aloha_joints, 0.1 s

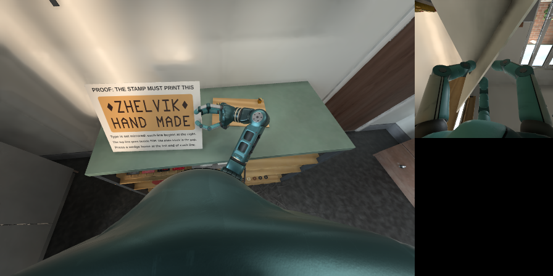R joints 37 23 104 74 -100 -120, 467 -8 150, 3 100 0, -86 3 50, 34, tips 0 -26 152, 22 13 152, -21 12 152. Torso joints 501. Base. Camera 97 -7 599, 50 -5 -86, -11 -99 0
[0.639, 0.409, 1.810, 1.292, -1.753, -2.098, 0.23, 0.000, -0.026, 0.152, 0.022, 0.013, 0.152, -0.021, 0.012, 0.152, 0.501, 0.000, 0.000, 0.000]

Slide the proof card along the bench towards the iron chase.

[0.662, 0.425, 1.781, 1.303, -1.767, -2.115, 0.27, 0.000, -0.028, 0.152, 0.025, 0.015, 0.153, -0.025, 0.014, 0.152, 0.501, 0.000, 0.000, 0.000]
